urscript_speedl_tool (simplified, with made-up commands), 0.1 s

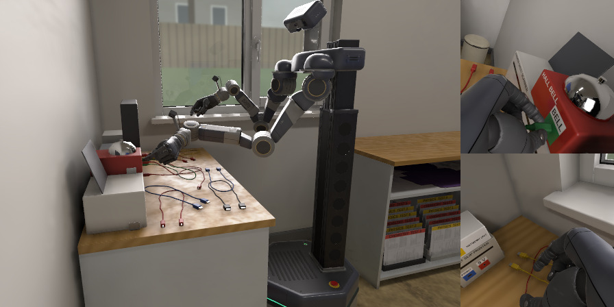R -181 181 1631, -49 68 -54, -74 0 67, 19, tips 15 23 125, 15 71 125, 6 43 74, -10 40 66, -21 39 59. L -298 280 1099, -83 43 -36, -37 7 93, 0, tips 12 -39 123, 16 -59 125, 7 -44 65, -10 -41 57, -21 -40 52. Base. Camera 1175, 0 23 97, 100 0 0

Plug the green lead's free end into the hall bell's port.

right: speedl(in_tool([0.000, 0.000, 0.000, 0.00, 0.00, 0.00]), a=5)
right: rq_move(204)
right: set_thumb([0.000, 0.000, 0.000])
right: set_index([0.000, 0.000, 0.000])
right: set_middle([0.000, 0.000, 0.000])
right: set_ring([0.000, 0.000, 0.000])
right: set_little([0.000, 0.000, 0.000])
left: speedl(in_tool([0.003, -0.003, 0.013, -0.09, -0.02, -0.13]), a=5)
left: rq_move(255)
left: set_thumb([0.000, 0.000, 0.000])
left: set_index([0.000, 0.000, 0.000])
left: set_middle([0.000, 0.000, 0.000])
left: set_ring([0.000, 0.000, 0.000])
left: set_little([0.000, 0.000, 0.000])
set_base([0.000, 0.000, 0.00])
